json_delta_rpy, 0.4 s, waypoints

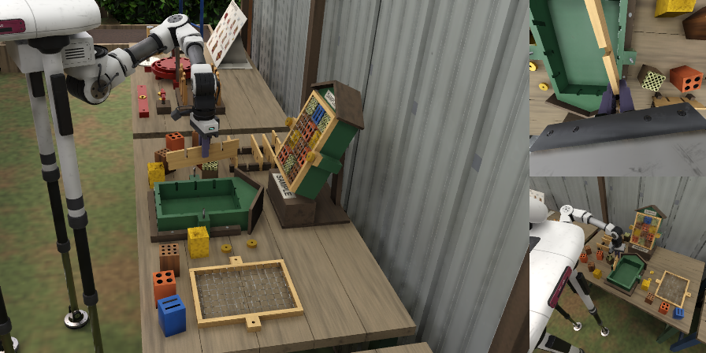R 493 -280 933, 0 0 -100, 7 100 0, 8. Base. Camera -198 -1605 1730, 49 71 -51, 84 -54 6

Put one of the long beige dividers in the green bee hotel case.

{"arm": {"position": {"x": -39.7, "y": -43.5, "z": -39.8}, "rotation": {"roll": -0.3, "pitch": -0.1, "yaw": -14.9}, "grip": 0.00}}
